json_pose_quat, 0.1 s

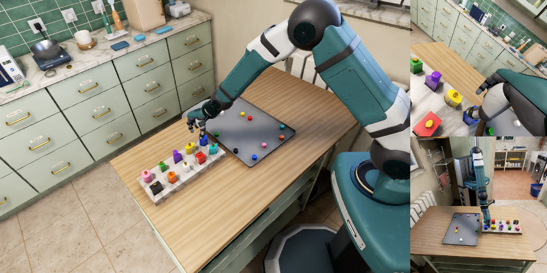R 565 -349 863, 10 10 -99, 72 -69 0, 23, tips 15 20 124, 15 73 125, 7 43 74. Base. Camera 438 335 1550, 9 -69 -72, -100 -4 -9
{"arm": {"position": [0.565, -0.349, 0.863], "rotation": [0.025, -0.917, -0.392, -0.063], "gripper": 0.023, "thumb": [0.015, 0.020, 0.124], "index": [0.015, 0.073, 0.125], "middle": [0.007, 0.043, 0.074]}, "base": [0.000, 0.000, 0.000]}

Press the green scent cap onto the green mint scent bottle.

{"arm": {"position": [0.524, -0.391, 0.852], "rotation": [0.004, -0.907, -0.421, -0.011], "thumb": [0.016, 0.020, 0.124]}}
